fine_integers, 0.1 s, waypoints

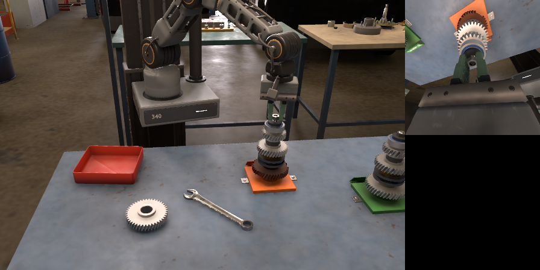R 550 232 225, 0 0 -100, -44 -90 0, 18. Base. Camera 1355 -216 636, -85 25 -47, 28 96 0
54956,23213,22479,30612,-7033,16,1791,0,0,0

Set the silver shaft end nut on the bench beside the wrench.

55050,23329,22682,31433,1600,0,1014,73,1,1
